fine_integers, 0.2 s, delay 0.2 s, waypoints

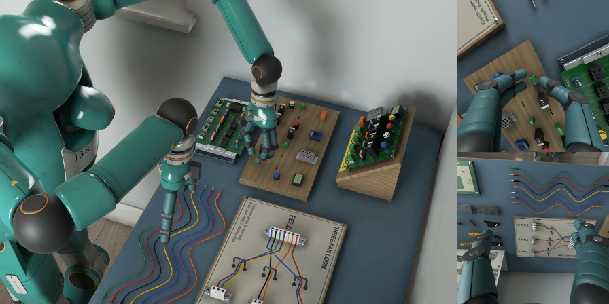R 401 -179 261, 0 0 -100, 0 100 0, 126, tips 0 -75 146, 12 74 147, -12 74 147. L 484 248 53, 1 -20 -98, -80 58 -13, 19, tips 0 19 146, 12 -17 147, -12 -17 147. Base. Camera 691 -1154 1357, -14 72 -68, 97 24 5
40074,-17926,26102,14,-31408,-18,12610,0,-7488,14559,1151,7362,14674,-1152,7362,14674,48447,24805,5260,13731,-27212,2864,1857,0,1864,14552,1152,-1682,14656,-1151,-1725,14660,0,0,0

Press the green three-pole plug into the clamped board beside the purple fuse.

40091,-17908,26061,13,-31406,-20,12610,0,-7487,14560,1152,7360,14675,-1152,7360,14675,48514,24740,3616,13648,-27289,2831,1719,0,1651,14549,1152,-1500,14662,-1152,-1531,14658,42,-49,1
